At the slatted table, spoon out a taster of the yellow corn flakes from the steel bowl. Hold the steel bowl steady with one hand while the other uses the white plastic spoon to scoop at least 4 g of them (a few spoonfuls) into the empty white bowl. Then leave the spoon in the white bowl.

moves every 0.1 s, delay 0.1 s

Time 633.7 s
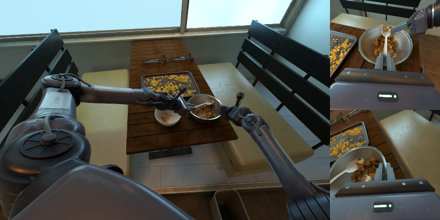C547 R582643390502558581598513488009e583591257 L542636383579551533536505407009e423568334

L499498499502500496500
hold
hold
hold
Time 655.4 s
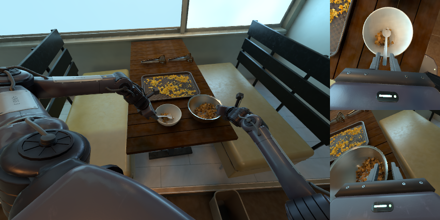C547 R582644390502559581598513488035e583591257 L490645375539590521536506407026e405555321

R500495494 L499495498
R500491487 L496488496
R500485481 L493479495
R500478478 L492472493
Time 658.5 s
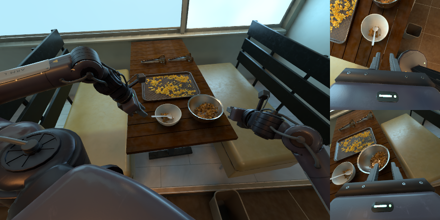C547 R578613358502559581598513488035e602597232 L480611353539590521536506407026e390546299

done
